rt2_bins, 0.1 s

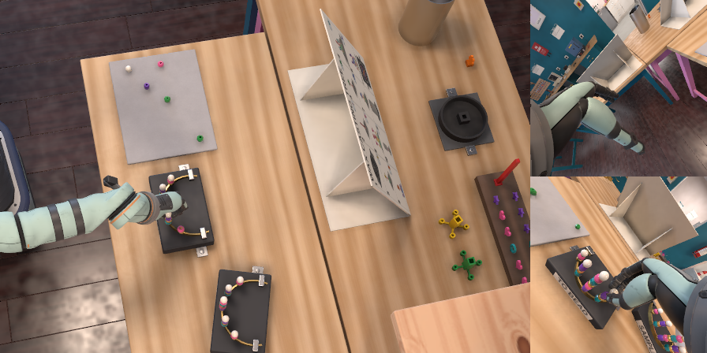R 523 -534 97, 0 0 -100, 100 7 0, 7, tips 13 28 104, 20 47 105, 5 50 105. L 513 225 315, 0 0 -100, -100 0 0, 81, tips 13 10 103, 18 -89 104, 3 -90 105. Base. Camera 340 -1145 1874, 21 32 -92, 93 -34 9

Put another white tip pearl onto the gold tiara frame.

0 128 129 127 128 128 128 255 128 128 128 128 128 128 128 128 128 128 128 128 128 128 128 0 128 128 128 128 128 128 128 128 128 128 128 128
